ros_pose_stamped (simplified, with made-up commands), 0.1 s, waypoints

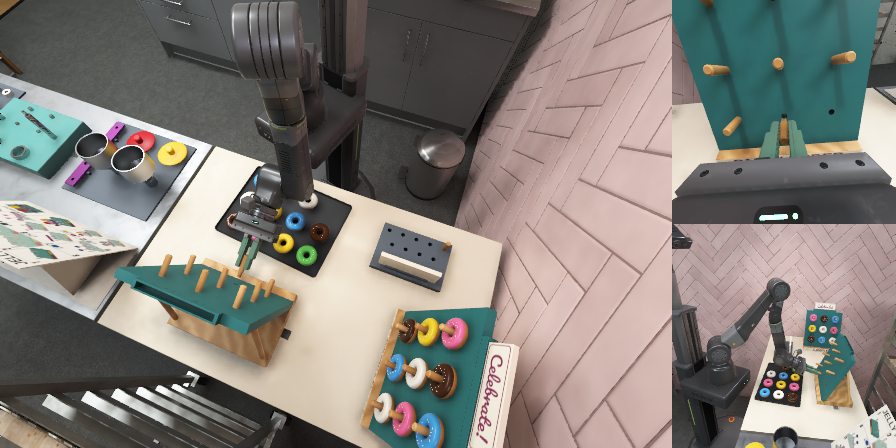R 545 214 110, 91 25 -34, 27 -96 0, 12. Base. Camera 597 552 888, -32 -26 -91, -60 80 -1
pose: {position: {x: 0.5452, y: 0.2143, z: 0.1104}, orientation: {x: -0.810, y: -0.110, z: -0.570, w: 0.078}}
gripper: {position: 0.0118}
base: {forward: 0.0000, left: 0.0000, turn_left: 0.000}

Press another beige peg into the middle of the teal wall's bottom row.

pose: {position: {x: 0.5644, y: 0.2188, z: 0.1024}, orientation: {x: -0.811, y: -0.109, z: -0.569, w: 0.079}}
gripper: {position: 0.0000}
base: {forward: -0.0003, left: -0.0001, turn_left: 0.000}
